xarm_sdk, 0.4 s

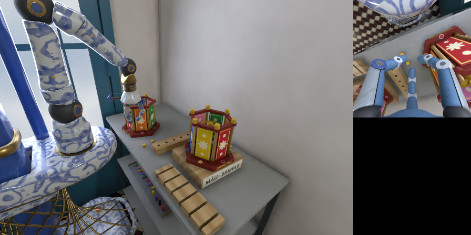R 319 -13 148, -1 0 -100, 77 64 0, 27, tips 0 -22 146, 19 11 147, -19 11 146. Base. Camera 55 -745 542, 52 72 -46, 81 -58 2
arm.set_servo_cartesian([319.2, -12.9, 147.9, -179.8, -0.4, 129.6])
arm.set_gripper_position(164)
arm.move_thumb(0.0, -21.8, 146.4)
arm.move_index(18.8, 11.0, 146.6)
arm.move_middle(-18.7, 11.0, 146.4)
base.move(0.0, 0.0, 0.0)

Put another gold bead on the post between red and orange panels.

arm.set_servo_cartesian([335.8, -57.5, 69.3, -179.9, 0.2, 129.0])
arm.move_thumb(0.0, -21.6, 146.5)
arm.move_index(18.9, 11.1, 146.6)
arm.move_middle(-18.0, 10.4, 146.5)
base.move(0.0, 0.1, 0.0)
